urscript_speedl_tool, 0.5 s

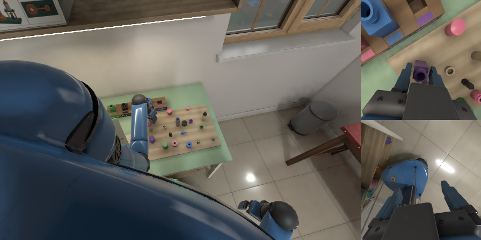R 304 760 -13, 0 100 0, 82 0 -57, 94. L -181 831 508, 10 98 17, 88 -1 -48, 42. Base. Head 30 59. Camera 891, 0 86 51, 100 0 0

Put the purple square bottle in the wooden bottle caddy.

speedl(in_tool([0.000, 0.000, 0.000, 0.00, 0.00, 0.00]), a=5) # right
rq_move(0) # right
speedl(in_tool([0.000, 0.000, 0.000, 0.00, 0.00, 0.00]), a=5) # left
rq_move(186) # left
set_base([0.000, 0.000, 0.000])
set_head([0.00, 0.00])
